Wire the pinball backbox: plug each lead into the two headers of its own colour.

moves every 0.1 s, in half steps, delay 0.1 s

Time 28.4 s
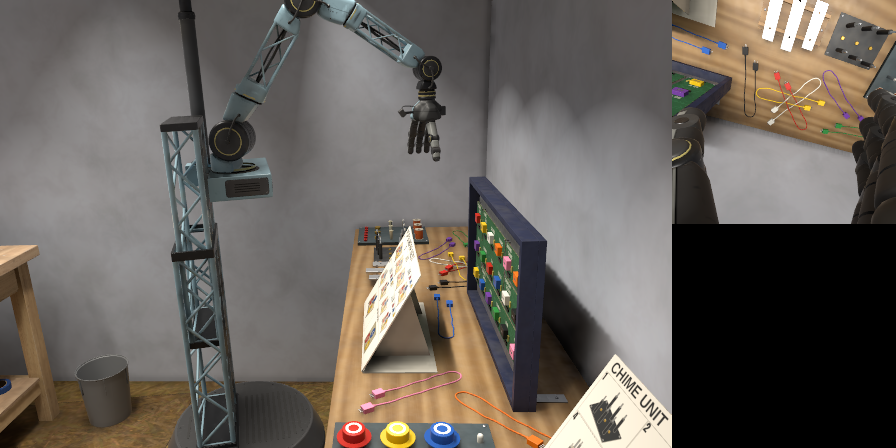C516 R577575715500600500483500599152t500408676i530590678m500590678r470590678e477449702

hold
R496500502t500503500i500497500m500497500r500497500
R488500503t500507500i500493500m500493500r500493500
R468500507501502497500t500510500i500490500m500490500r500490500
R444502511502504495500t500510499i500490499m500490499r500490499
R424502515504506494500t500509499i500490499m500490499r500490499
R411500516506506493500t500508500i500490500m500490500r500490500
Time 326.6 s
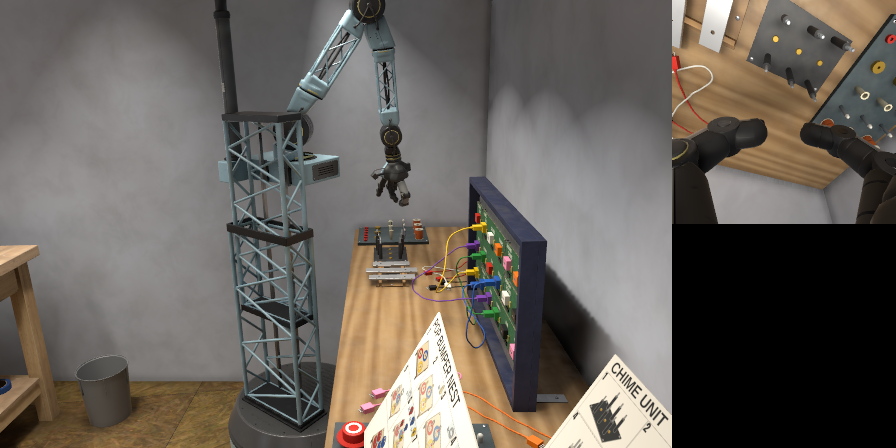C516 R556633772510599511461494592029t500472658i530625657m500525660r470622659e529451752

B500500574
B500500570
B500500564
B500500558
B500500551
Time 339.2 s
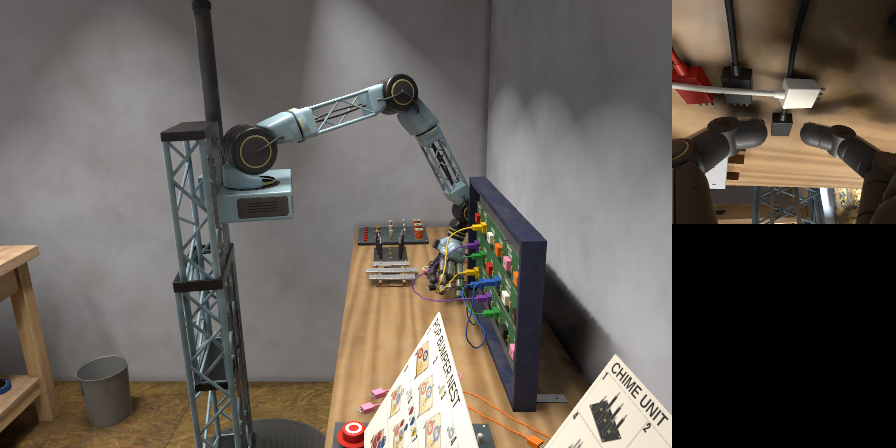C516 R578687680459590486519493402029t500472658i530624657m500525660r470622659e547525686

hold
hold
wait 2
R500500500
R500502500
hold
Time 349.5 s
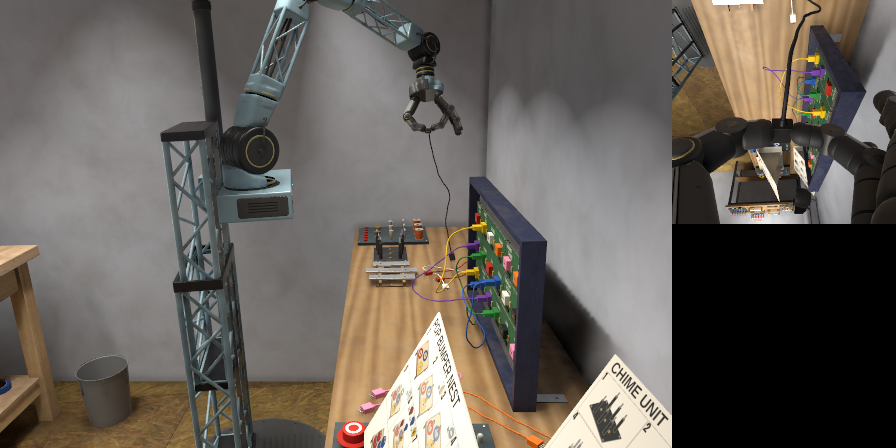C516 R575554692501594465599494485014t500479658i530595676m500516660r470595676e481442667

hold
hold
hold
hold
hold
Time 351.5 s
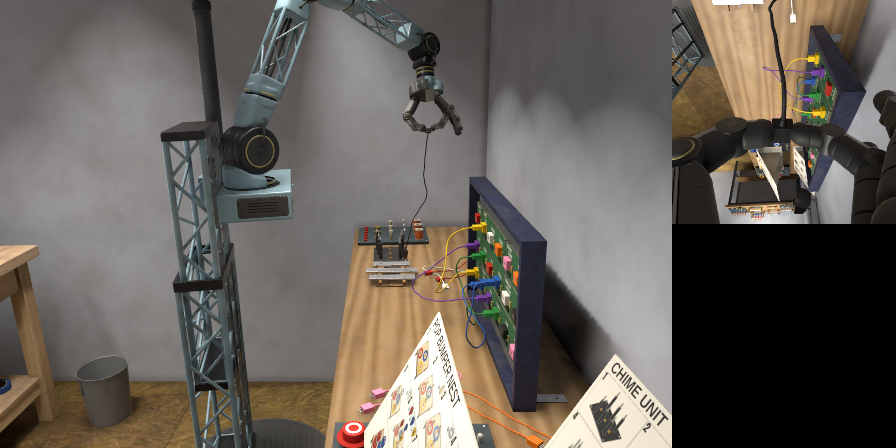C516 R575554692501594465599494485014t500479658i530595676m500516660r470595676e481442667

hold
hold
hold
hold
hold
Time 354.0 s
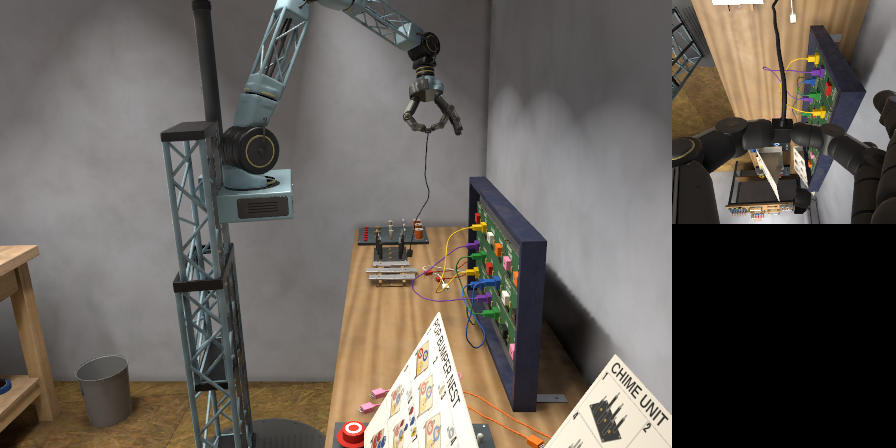C516 R575554692501594465599494485014t500479658i530595676m500516660r470595676e481442667

hold
hold
hold
hold
hold
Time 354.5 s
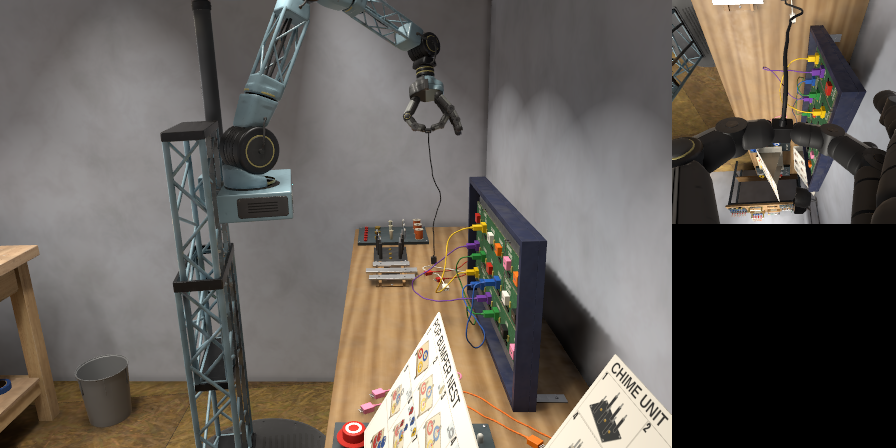C516 R575554692501594465599494485014t500479658i530595676m500516660r470595676e481442667

hold
hold
hold
hold
hold
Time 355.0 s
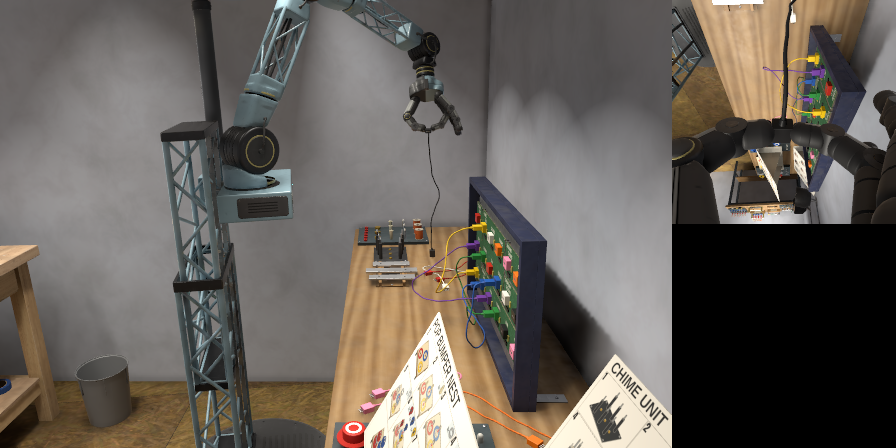C516 R575554692501594465599494485014t500479658i530595676m500516660r470595676e481442667

hold
hold
hold
hold
hold
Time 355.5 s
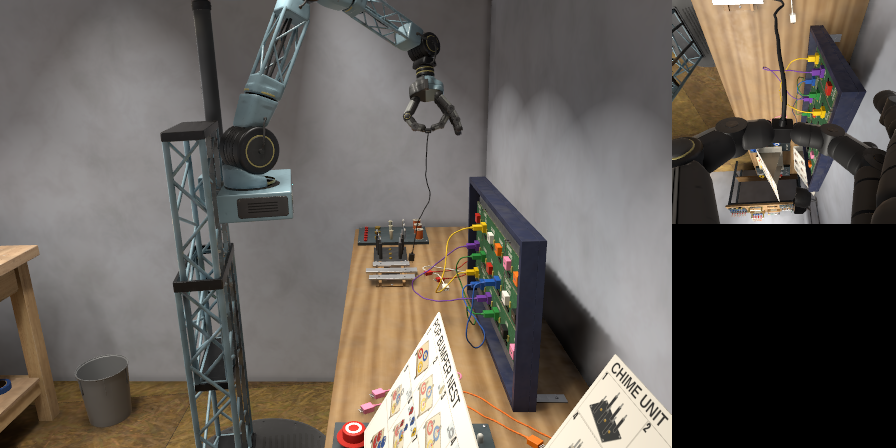C516 R575554692501594465599494485014t500479658i530595676m500516660r470595676e481442667

hold
hold
hold
hold
hold
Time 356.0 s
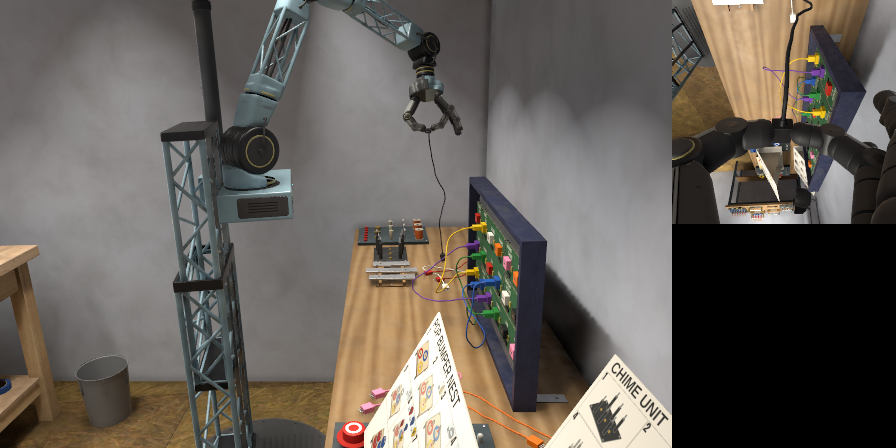C516 R575554692501594465599494485014t500479658i530595676m500516660r470595676e481442667

hold
hold
hold
hold
hold
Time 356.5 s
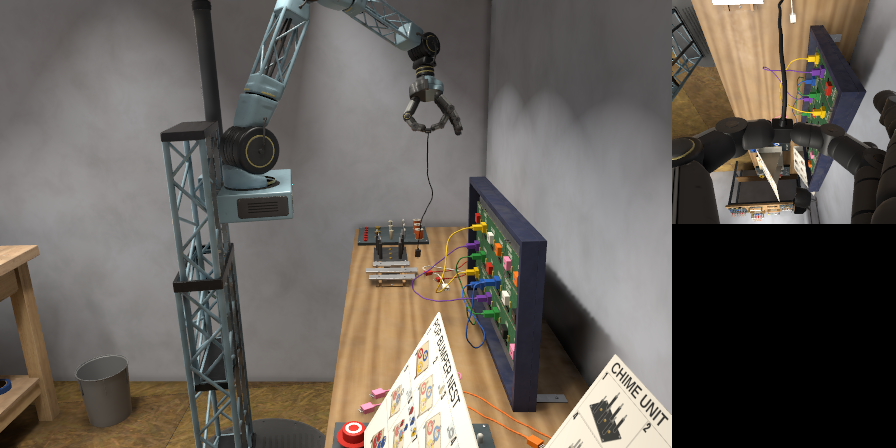C516 R575554692501594465599494485014t500479658i530595676m500516660r470595676e481442667

hold
hold
hold
hold
hold
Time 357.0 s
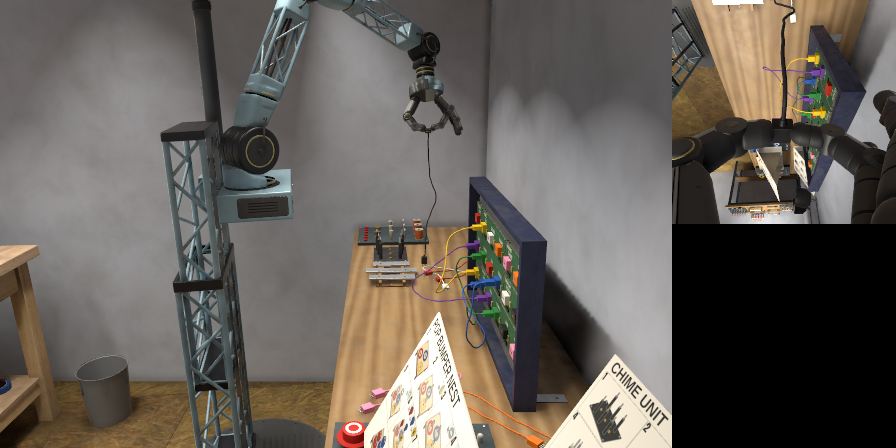C516 R575554692501594465599494485014t500479658i530595676m500516660r470595676e481442667

hold
hold
hold
hold
hold
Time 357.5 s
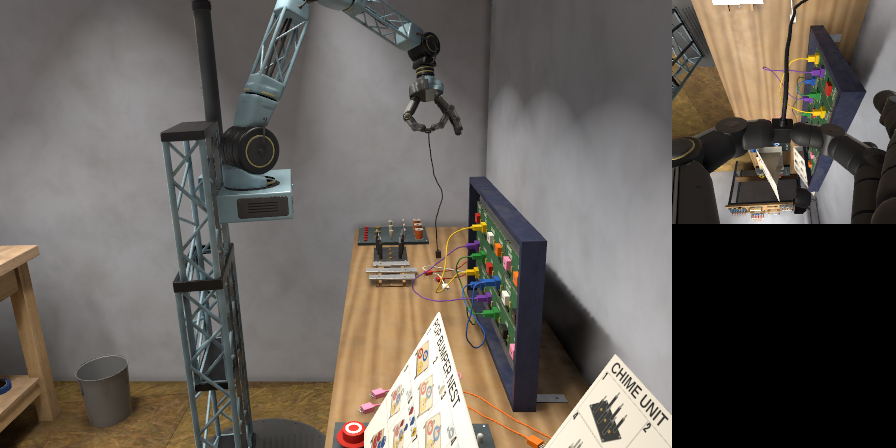C516 R575554692501594465599494485014t500479658i530595676m500516660r470595676e481442667

hold
hold
hold
hold
hold
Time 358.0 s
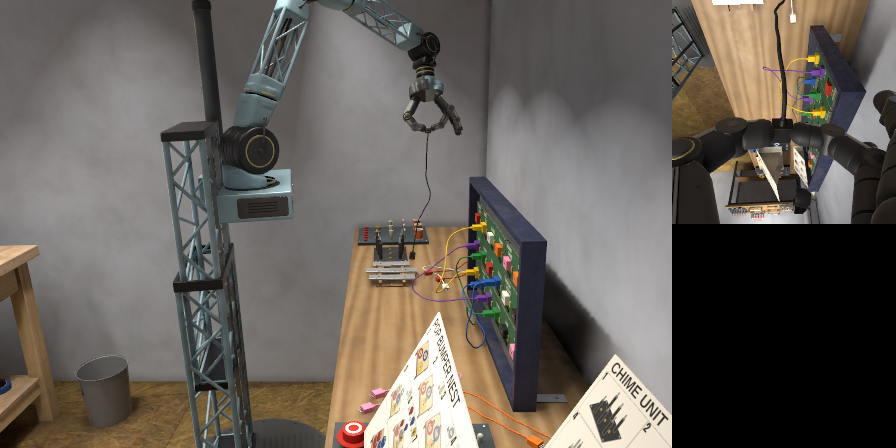C516 R575554692501594465599494485014t500479658i530595676m500516660r470595676e481442667

hold
hold
hold
hold
hold
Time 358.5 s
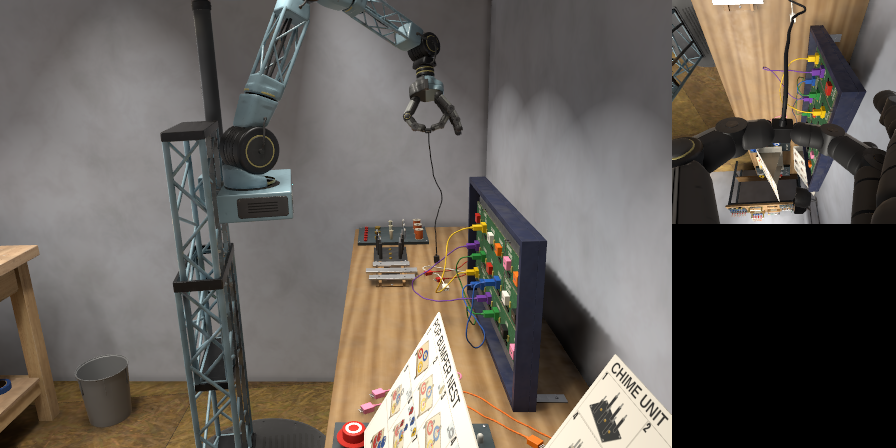C516 R575554692501594465599494485014t500479658i530595676m500516660r470595676e481442667

hold
hold
hold
hold
hold
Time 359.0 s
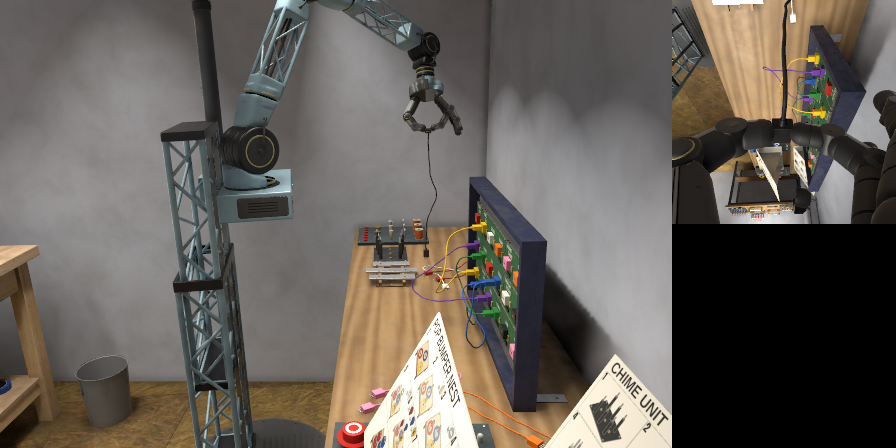C516 R575554692501594465599494485014t500479658i530595676m500516660r470595676e481442667

hold
hold
hold
hold
hold
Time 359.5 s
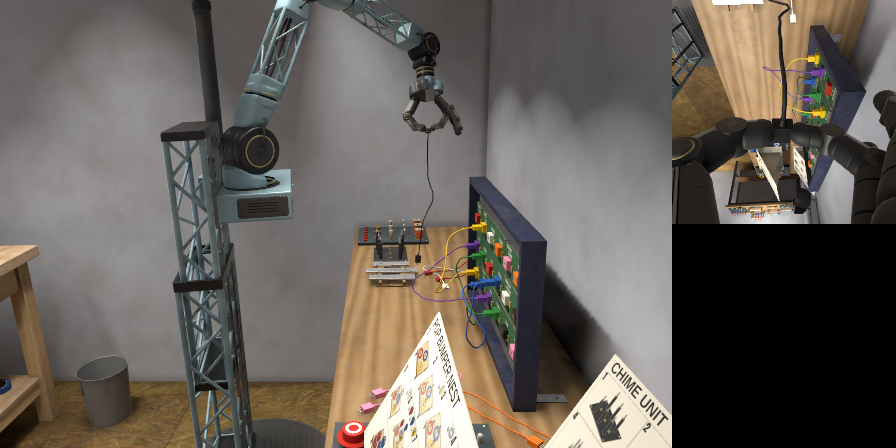C516 R575554692501594465599494485014t500479658i530595676m500516660r470595676e481442667

hold
hold
hold
hold
hold
